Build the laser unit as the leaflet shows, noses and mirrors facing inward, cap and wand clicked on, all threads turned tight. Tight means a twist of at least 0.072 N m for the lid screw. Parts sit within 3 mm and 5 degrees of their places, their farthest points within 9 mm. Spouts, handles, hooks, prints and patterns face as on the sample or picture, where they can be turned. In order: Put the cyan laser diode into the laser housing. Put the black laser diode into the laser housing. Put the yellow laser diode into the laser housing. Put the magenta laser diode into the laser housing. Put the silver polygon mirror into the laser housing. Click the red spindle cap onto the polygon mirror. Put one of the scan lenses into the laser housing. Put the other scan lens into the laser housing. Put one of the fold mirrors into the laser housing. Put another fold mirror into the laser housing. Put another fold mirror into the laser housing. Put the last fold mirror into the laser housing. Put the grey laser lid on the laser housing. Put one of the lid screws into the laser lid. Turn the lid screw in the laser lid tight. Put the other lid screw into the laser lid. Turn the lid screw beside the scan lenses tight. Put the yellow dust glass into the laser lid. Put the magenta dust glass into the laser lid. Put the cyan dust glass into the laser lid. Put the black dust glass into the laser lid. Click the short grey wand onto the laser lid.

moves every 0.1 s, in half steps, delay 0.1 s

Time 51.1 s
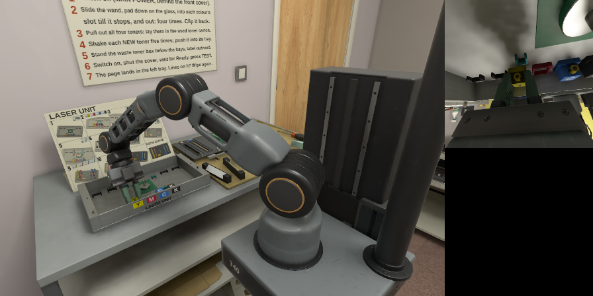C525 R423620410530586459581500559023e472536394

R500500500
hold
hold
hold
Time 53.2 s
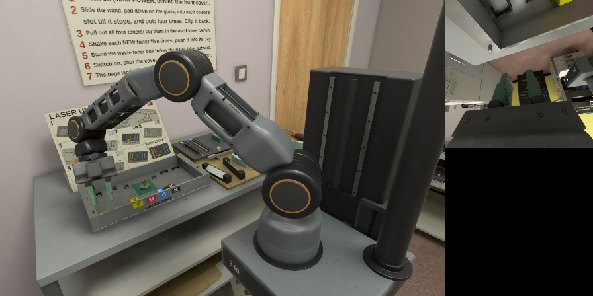C525 R415601383520588457591500542029e477522379

B489500492
B481500487
R502498502 B473500483
B466501479
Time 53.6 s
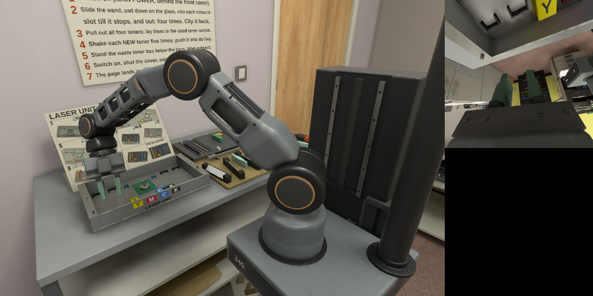C525 R421602392519588456592499538029e483522386

B460501474
R502500502500502500500 B453501470
B447501467
R502498502 B443502462
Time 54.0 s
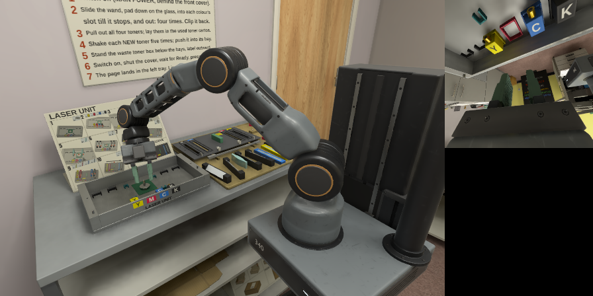C525 R441602414514588455596499529029e502522402

B438502457
B435503456
B431503455
B430503454
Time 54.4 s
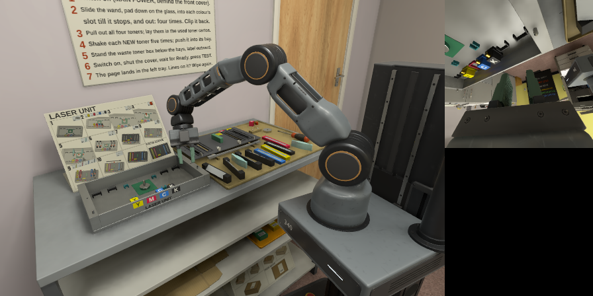C525 R472601443508588453599499516029e531522423

R500500500 B429503454
B429503452
B430503453
B432503455
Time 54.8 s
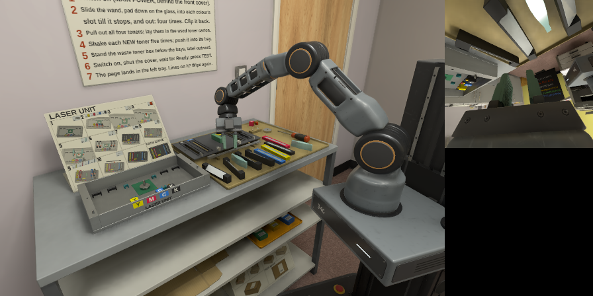C525 R510601469501588452600499501029e565522441

B435503457
B439503460
B442502462
B447502466
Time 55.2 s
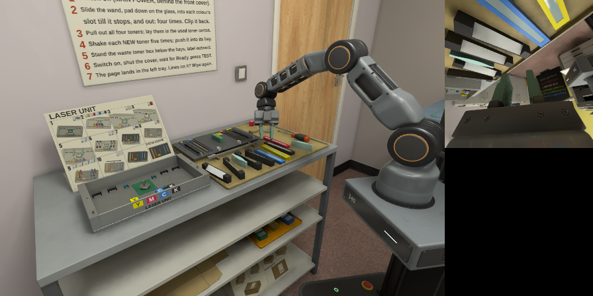C525 R546601487495588453599499489029e597522452

R498500498 B454502469
B460502473
B466501479
B473501485
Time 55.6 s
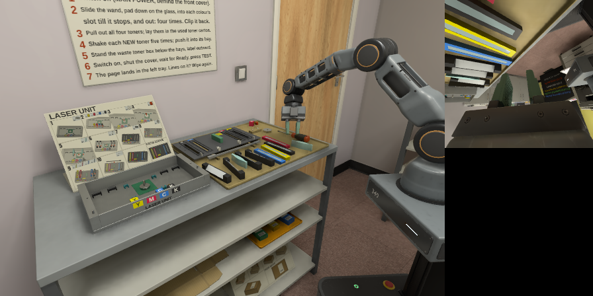C525 R571601497491588453598500480029e619522457

R498500498 B481501489
B489501493
hold
hold
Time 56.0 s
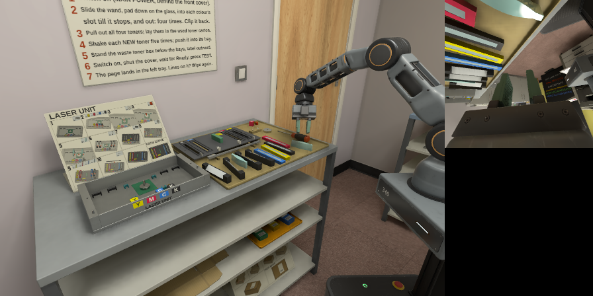C525 R578601498490588453598500478029e626522458

hold
hold
B500500500
B501500497
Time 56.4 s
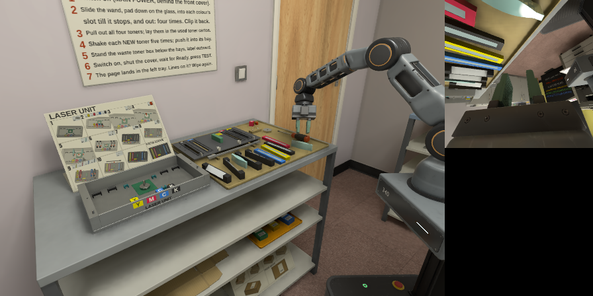C525 R578601498490588453598499478029e626522458

B505500490
B509500478
B513500465
B516499455
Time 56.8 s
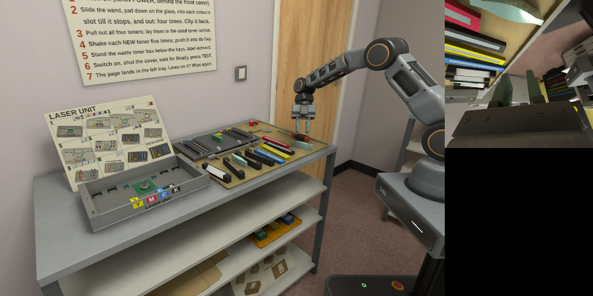C525 R579601503488588454596499473029e624522460

R502500502 B520499447
B524498439
B527498431
B528498426
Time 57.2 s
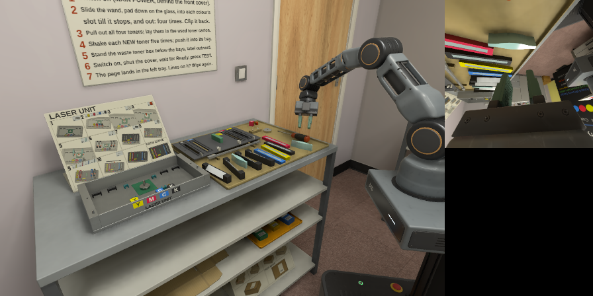C525 R586601518480588457591499458029e624522469

B531497421
B532497416
R500500502 B533497416
B533497418
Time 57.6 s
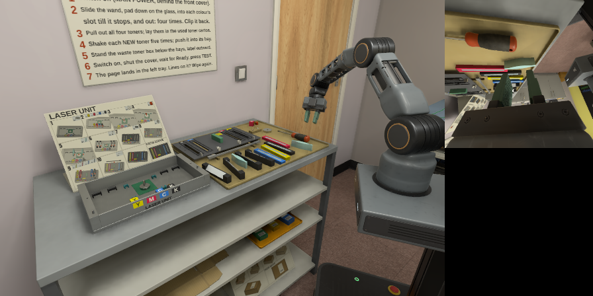C525 R600601537471588462578499437029e625522480

B533496418
B532497420
B531497425
B529497432
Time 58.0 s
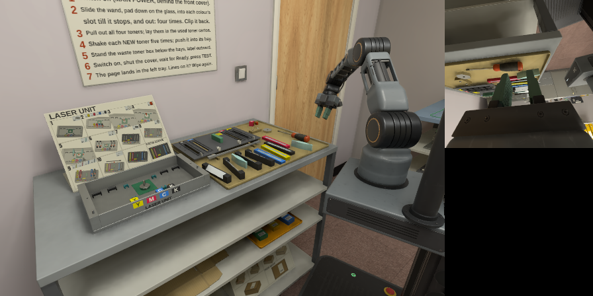C525 R619601552462588471561499421029e629522491

B527497436
B523498445
B520498454
R498500498 B517498462
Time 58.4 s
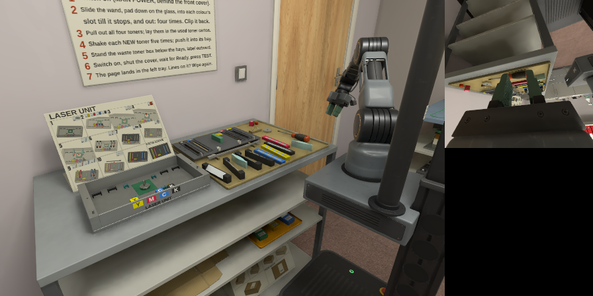C525 R635601561458588478546499411029e634522498

B513498469
B508499480
B504499490
R498500500
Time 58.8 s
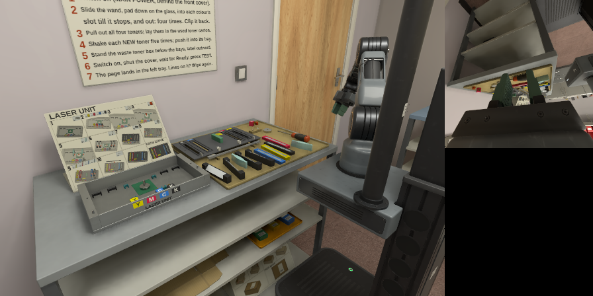C525 R640601563456588481540499408029e636522501

hold
hold
hold
R486502506504498498518 B500500500
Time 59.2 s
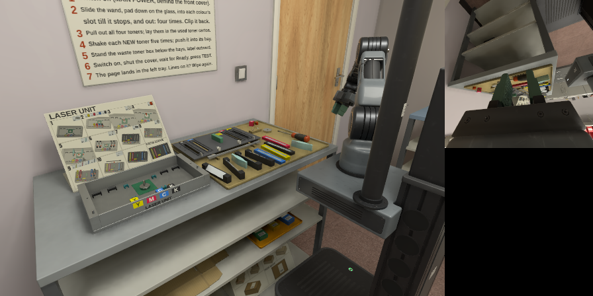C525 R640601563456588481540499408029e636522501

R470504512508494496500
R444506521514490492500
R422510531522488488500
R411512535526486486500
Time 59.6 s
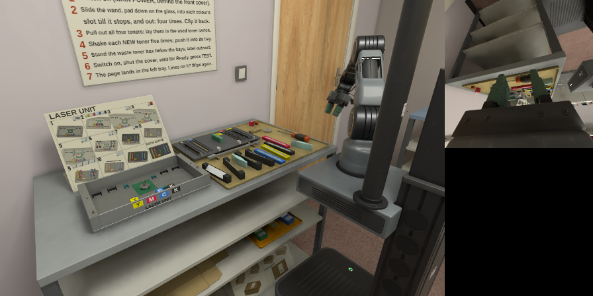C525 R629603568463592487546506411047e629520500

R405512537526484486500
R403512539526482484500
R403512539524482482500
R405510539524482482500
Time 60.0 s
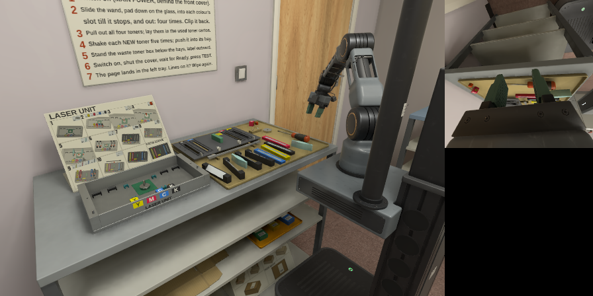C525 R608606576476597501558515420047e618518501

R403510539524482482500
R405510537524482482500
R405512537522482482500
R405510539522482480500
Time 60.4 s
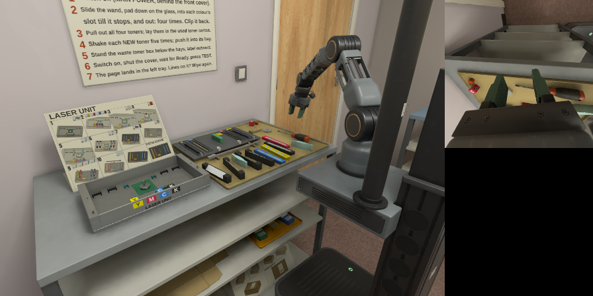C525 R587608584489598515571519432047e606521502

R405512539522484480500
R405510537520484480500
R405510537520482478500
R405510537520482478500
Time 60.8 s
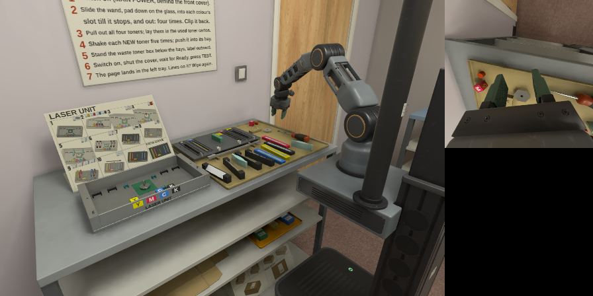C525 R566610593502596529582516445047e593529506

R403510539518484476500
R407510539518484476500
R409510537518484476500
R424508531514488480500
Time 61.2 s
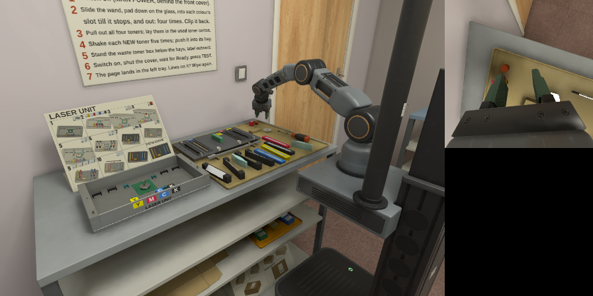C525 R545612601514589543590506457047e579545509

R440508523510490484500
R468504512506494492500
R488502506
hold
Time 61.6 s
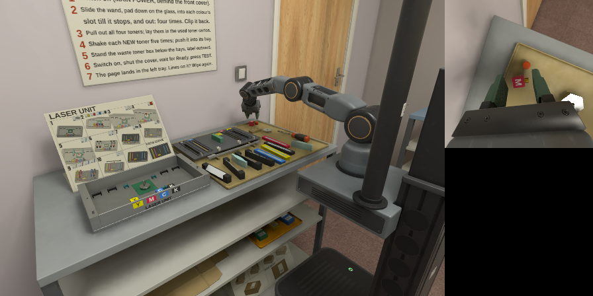C525 R536614604519586548592501462047e573558511

R500500502500500498500
R500498500
hold
R500502500
